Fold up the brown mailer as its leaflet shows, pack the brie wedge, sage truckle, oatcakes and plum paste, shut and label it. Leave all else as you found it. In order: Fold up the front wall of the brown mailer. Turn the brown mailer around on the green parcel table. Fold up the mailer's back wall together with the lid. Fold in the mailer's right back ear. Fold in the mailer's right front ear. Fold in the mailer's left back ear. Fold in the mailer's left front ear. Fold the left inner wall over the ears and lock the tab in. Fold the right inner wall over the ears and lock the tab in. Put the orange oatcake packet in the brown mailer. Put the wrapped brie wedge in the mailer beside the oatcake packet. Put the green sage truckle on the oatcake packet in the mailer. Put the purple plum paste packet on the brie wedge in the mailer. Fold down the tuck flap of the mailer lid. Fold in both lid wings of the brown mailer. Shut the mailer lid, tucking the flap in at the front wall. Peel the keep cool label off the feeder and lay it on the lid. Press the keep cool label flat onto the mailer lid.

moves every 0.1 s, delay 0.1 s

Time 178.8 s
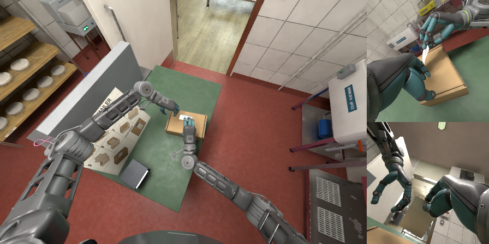C566 R508658325498532595509406532000t516541622i521551625m502549625r489546620e579648217 L482667339501600498400501506040t515481624i521426625m504426625r487425622e403611272 E505566

R505519507 L517498519502497499500
R501513500 L508500508
hold
L500500500501500500500
hold
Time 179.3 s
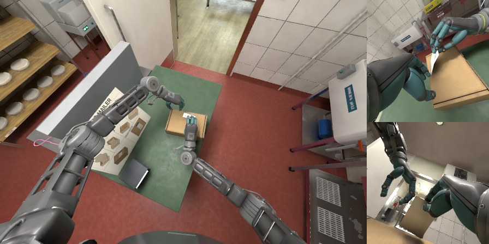C566 R510663328505532595511406531000t516541622i521551625m502549625r489546620e574648219 L488666346502600500400502503040t515481624i521426625m504426625r487425622e413610277 E505566

hold
R502503498498496494500e514497501 L508503497
R505506497497492489500t500520491m503492495 L515505495
R505509494498493491500 L522507493
R501511491 L521507493
